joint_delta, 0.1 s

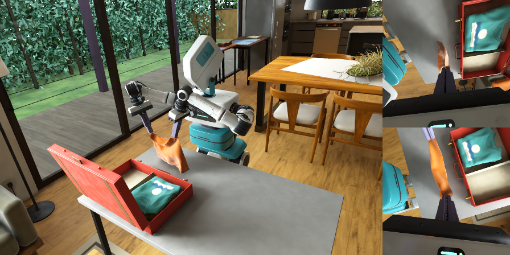R joints 125 55 -99 103 -52 89 -11, 405 -184 1005, -1 35 -94, 89 -42 -17, 2. L joints 104 24 -66 92 -70 99 -14, 417 12 1036, 1 -35 -94, 100 -2 2, 2. Torso joints 227. Base. Camera 1317 820 1672, -71 -55 -45, -58 81 -7

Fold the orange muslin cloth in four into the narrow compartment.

R517489505478528505448501 L513515514499519516504501 B500500500
